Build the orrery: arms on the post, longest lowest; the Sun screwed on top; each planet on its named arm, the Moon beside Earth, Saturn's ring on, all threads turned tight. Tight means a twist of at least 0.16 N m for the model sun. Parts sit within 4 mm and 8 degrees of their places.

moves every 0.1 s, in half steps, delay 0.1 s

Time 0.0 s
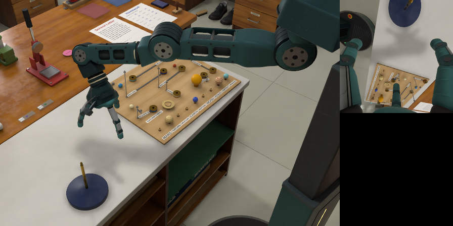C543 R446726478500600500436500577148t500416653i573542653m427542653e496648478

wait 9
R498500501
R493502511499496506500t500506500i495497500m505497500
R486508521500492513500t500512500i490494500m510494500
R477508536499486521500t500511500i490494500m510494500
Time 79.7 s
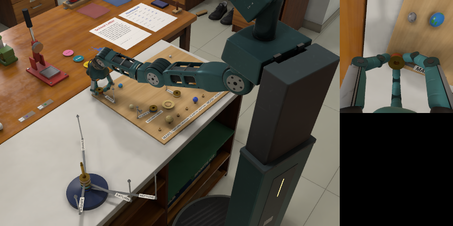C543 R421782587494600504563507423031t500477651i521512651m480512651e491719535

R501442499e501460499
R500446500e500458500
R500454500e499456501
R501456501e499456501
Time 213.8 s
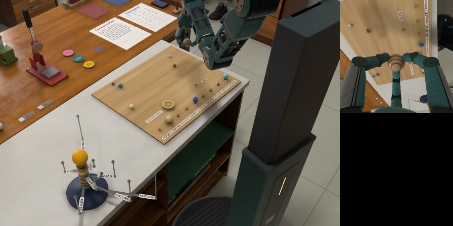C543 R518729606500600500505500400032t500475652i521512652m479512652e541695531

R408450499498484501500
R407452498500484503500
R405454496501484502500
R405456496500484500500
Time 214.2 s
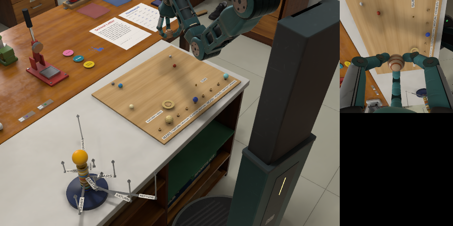C543 R498718606500600500517500401032t500475652i521512652m479512652e531689537

R410460495500486500500
R415466493500488500500
R427472494500490500500
R438476495500492503500
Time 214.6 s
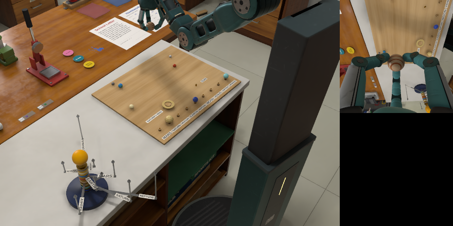C543 R478709605500600500527500404032t500475652i521512652m479512652e519680540

R451480494500492503500
R464486494
R479492497
R493498498500498500500
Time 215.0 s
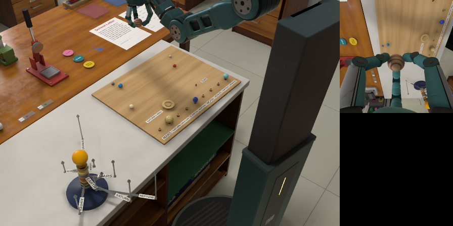C543 R467705603500600500532500405032t500475652i521512652m479512652e512674542

hold
hold
hold
hold
B500500502
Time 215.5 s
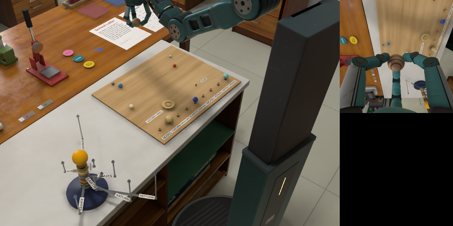C543 R466705603500600500533500406032t500475652i521512652m479512652e512674542

B499500507
B499500516
B498500525
R497500497 B497500534
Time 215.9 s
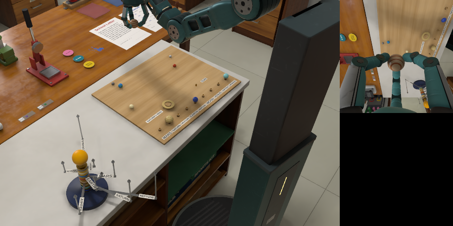C543 R462705600500600500536500407032t500475652i521512652m479512652e511674540

B496500541
B496500548
R499498498 B496500554
B495500561
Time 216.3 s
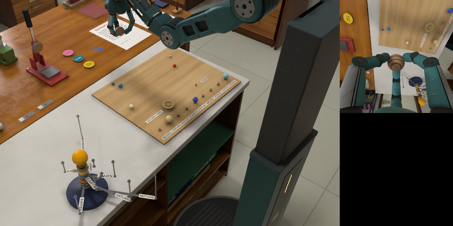C543 R448705583500600500548500412032t500475652i521512652m479512652e504674532

B494500566
B494500571
R501498497t500507497i493495497m508494496 B494500575
B493499579
